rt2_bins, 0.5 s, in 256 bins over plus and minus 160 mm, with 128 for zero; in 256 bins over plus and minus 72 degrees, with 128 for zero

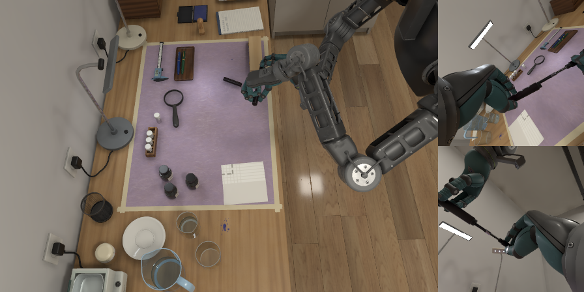R 529 -20 256, 97 -23 -1, -3 -17 98, 7, tips 14 33 124, 24 55 126, 6 55 126, -10 41 59. L 568 136 290, 13 15 -98, -98 19 -10, 12, tips 14 -31 125, 24 -58 126, 6 -59 125, -10 -43 56. Base. Camera 624 814 1243, 6 -47 -88, -100 0 -7

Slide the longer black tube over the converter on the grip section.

0 128 128 128 128 128 128 255 129 128 128 128 128 128 128 128 128 128 128 128 130 131 129 128 128 128 255 128 128 128 128 128 128 128 128 128 128 128 128 128 128 128
